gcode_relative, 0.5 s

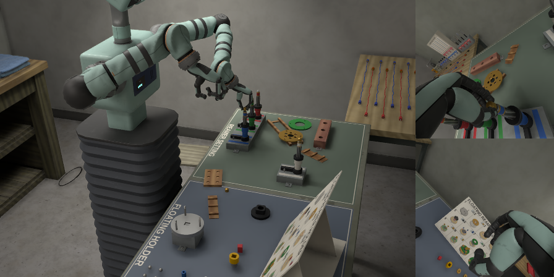R 456 -333 1392, 0 0 -100, 100 0 0, 14, tips 14 21 91, 14 58 92, 5 36 62. L 379 274 1081, 0 0 -100, -86 -51 0, 6, tips 14 -30 105, 20 -49 106, 5 -48 104. Base. Camera 888 -1475 1952, -32 81 -49, 94 35 -3

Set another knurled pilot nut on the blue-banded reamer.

T1 G91 G1 X-0.7 Y0.5 Z0.3 A0.0 B0.0 C0.0 S14.5
T2 G91 G1 X-0.6 Y0.6 Z-0.4 A-0.4 B0.3 C-50.7 S0.0
T2 M100 (thumb) -1.2 -2.0 -1.0
